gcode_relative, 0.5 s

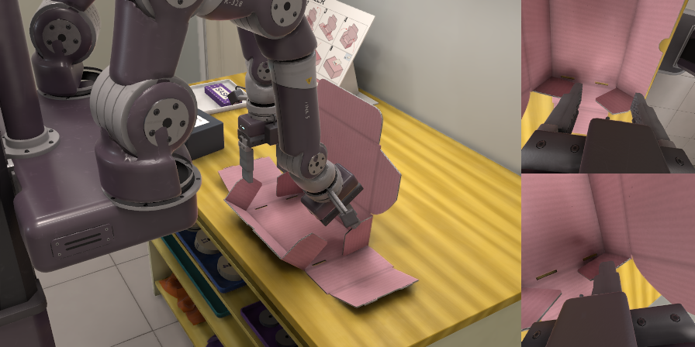R 453 -125 82, 57 10 -81, 82 -1 58, 0. L 377 63 117, 0 0 -100, -100 -2 0, 70. Base. Camera -151 -862 737, 42 75 -51, 87 -49 -1

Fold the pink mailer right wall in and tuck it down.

T1 G91 G1 X0.2 Y0.5 Z0.0
T2 G91 G1 X-4.6 Y34.7 Z-12.3 A-0.1 B0.0 C-0.5 S70.2
